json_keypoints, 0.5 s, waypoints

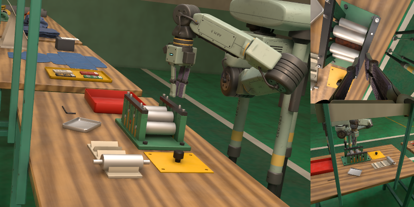R 506 76 157, 0 0 -100, -96 -27 0, 14. Base. Camera 1220 1562 474, -39 -90 -22, -92 37 13
{"arm": {"points": [505.7, 76.0, 276.8, 522.0, 80.9, 156.8, 489.3, 71.9, 156.8]}, "base": [0.0, 0.0, 0.000]}

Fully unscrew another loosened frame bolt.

{"arm": {"points": [509.9, 135.1, 273.7, 521.6, 123.9, 153.6, 498.3, 147.9, 153.8]}, "base": [0.0, -0.1, 0.000]}
